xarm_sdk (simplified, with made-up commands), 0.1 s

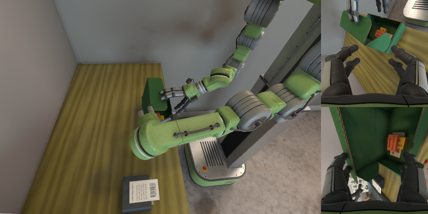R 498 29 973, 80 0 -60, -60 0 -80, 126, tips 18 -70 148, 18 74 147, -18 74 147, -18 -70 148. L 600 173 1032, -9 -70 -70, -37 68 -63, 75, tips 19 46 147, 18 -46 147, -18 -45 146, -18 45 146. Base. Camera 640 532 1546, -12 -64 -76, -99 11 7
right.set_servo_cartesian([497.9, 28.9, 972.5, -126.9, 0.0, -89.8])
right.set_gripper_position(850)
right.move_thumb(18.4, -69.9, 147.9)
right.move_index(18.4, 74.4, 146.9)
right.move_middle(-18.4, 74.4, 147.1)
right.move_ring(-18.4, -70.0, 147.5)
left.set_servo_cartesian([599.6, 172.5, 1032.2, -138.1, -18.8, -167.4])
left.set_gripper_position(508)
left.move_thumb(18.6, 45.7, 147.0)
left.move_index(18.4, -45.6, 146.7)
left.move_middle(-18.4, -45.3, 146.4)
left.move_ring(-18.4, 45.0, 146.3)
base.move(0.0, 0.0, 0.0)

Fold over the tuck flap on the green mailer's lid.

right.set_servo_cartesian([494.6, 28.5, 957.3, -136.4, -0.2, -89.8])
right.set_gripper_position(830)
right.move_thumb(18.5, -64.8, 149.4)
right.move_index(18.4, 73.7, 147.2)
right.move_ring(-18.4, -64.1, 149.3)
left.set_servo_cartesian([599.1, 172.9, 1032.4, -138.0, -18.8, -167.4])
left.set_gripper_position(507)
left.move_thumb(18.6, 45.5, 146.9)
left.move_index(18.4, -46.1, 146.6)
left.move_middle(-18.4, -45.6, 146.4)
left.move_ring(-18.4, 45.0, 146.1)
